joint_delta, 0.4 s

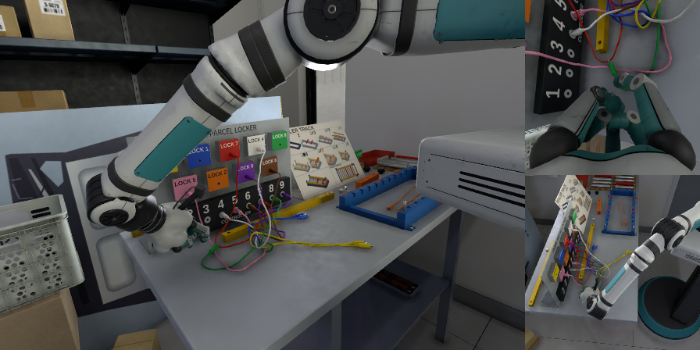R joints -67 77 51 -47 74 -52, 478 528 77, 58 -45 -68, -54 42 -73, 25, tips 0 16 121, 15 -5 147, -15 -21 75, 12 -15 97, -16 -5 147. Torso joints 765. Base. Camera -130 504 386, 94 -23 -27, -26 -96 -7

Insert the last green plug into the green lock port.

R507539458489500500507t500511482i500500500m502503515r500498496l500500500 B500500500
